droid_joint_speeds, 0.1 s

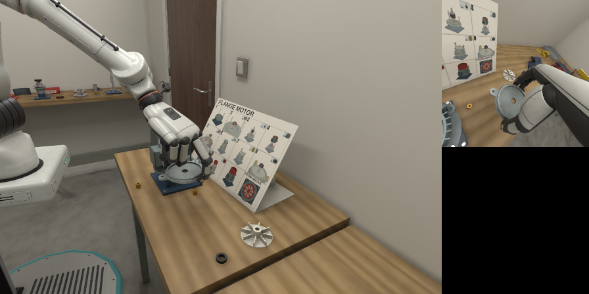R joints 24 6 119 -43 27 45, 571 -260 158, 1 0 -100, 68 -73 1, 105, tips 22 6 177, 34 132 178, 9 132 178, -14 60 80, -31 59 73. Torso joints 504. Base. Camera 459 -889 512, 30 86 -41, 95 -32 3

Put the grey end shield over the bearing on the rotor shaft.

[-0.45, 0.04, -0.23, -0.66, 1.15, 1.07, 0.34, 0.000, 0.000, 0.000, 0.000, 0.000, 0.000, 0.000, 0.000, 0.000, 0.000, 0.000, 0.000, 0.000, 0.000, 0.000, 0.000, 0.000, 0.000, 0.00]
